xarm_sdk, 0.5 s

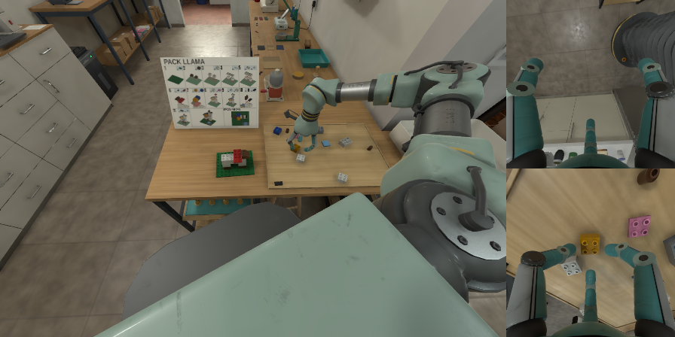R 434 -434 889, 0 0 -100, -13 -99 0, 49, tips 0 -33 147, 28 17 146, -28 16 146. L 291 448 1167, 0 0 -100, 0 -100 0, 142, tips 0 82 147, 71 -41 147, -71 -41 147. Base. Head -27 56. Camera 87 -32 1437, 50 -25 -83, -45 -89 0
right.set_servo_cartesian([433.6, -433.5, 889.3, 180.0, 0.1, -7.4])
right.set_gripper_position(296)
right.move_thumb(0.0, -33.4, 146.5)
right.move_index(27.9, 16.6, 146.4)
right.move_middle(-27.9, 16.2, 146.4)
left.set_servo_cartesian([290.7, 448.2, 1166.7, 179.9, 0.1, 0.0])
left.set_gripper_position(850)
left.move_thumb(0.0, 82.0, 146.6)
left.move_index(71.1, -41.0, 146.5)
left.move_middle(-71.1, -41.0, 146.5)
base.move(0.0, 0.0, 0.0)
head.move(-26.8, 56.0)

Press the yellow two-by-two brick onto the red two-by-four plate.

right.set_servo_cartesian([433.8, -432.7, 869.6, 180.0, 0.1, -7.4])
right.set_gripper_position(297)
right.move_thumb(0.0, -33.2, 146.5)
right.move_index(27.9, 16.9, 146.3)
right.move_middle(-27.9, 15.9, 146.5)
left.set_servo_cartesian([290.9, 448.1, 1166.7, 179.9, 0.1, 0.0])
base.move(0.0, -0.1, 0.0)
